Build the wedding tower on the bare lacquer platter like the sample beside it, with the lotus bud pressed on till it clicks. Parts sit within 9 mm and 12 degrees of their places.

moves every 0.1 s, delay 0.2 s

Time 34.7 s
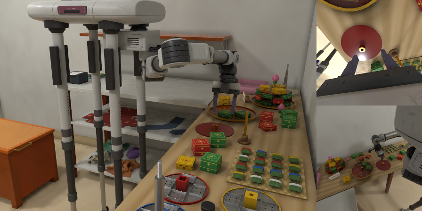C516 R572594540491598480591500459066e517524492

R482500448508488498500
R483501450508488499500
R485503457507490499500
R487504466506492499500
R492508478504494500500
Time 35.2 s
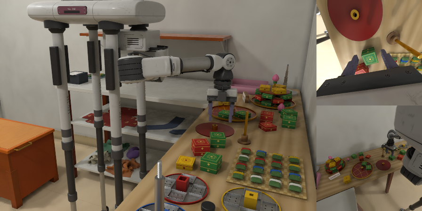C516 R562594513499600495598500481066e480538488

R496512487502496500500
R498514495
R499514499
R500511500
R500506500
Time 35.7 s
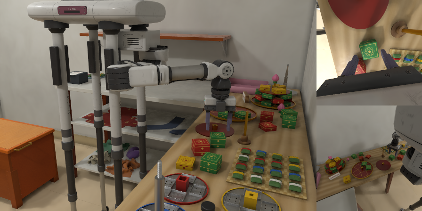C516 R559599504500600500599500489066e470545490

R500502500
hold
hold
R501505501500500501497
R501510501500500501496
R501512500
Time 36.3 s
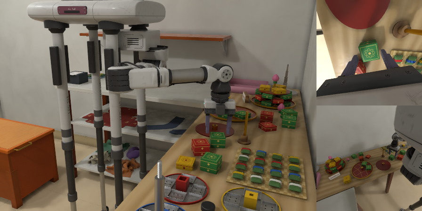C516 R559602504500600500599500488066e471546489

R501511500
R500508500500500500497
R500504500
R500501501500500500497
hold
